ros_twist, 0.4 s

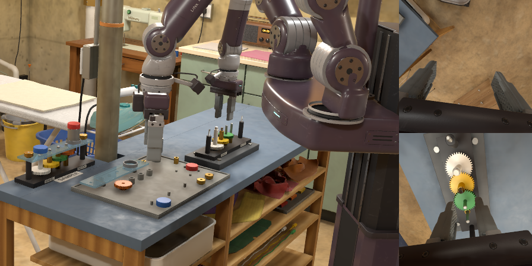R 152 -570 143, -1 1 -100, 79 -62 -1, 33. L 444 193 275, 0 0 -100, 0 100 0, 94. Base. Camera 551 1513 712, -15 -95 -29, -99 13 8

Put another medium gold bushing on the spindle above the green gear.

right_twist: {linear: {x: 0.179, y: 0.126, z: 0.016}, angular: {x: 0.00, y: 0.00, z: 0.00}}
right_gripper: {position: 0.023}
left_twist: {linear: {x: 0.002, y: 0.000, z: -0.001}, angular: {x: 0.00, y: 0.00, z: 0.00}}
left_gripper: {position: 0.094}
cmd_vel: {linear: {x: 0.000, y: 0.000}, angular: {z: 0.000}}
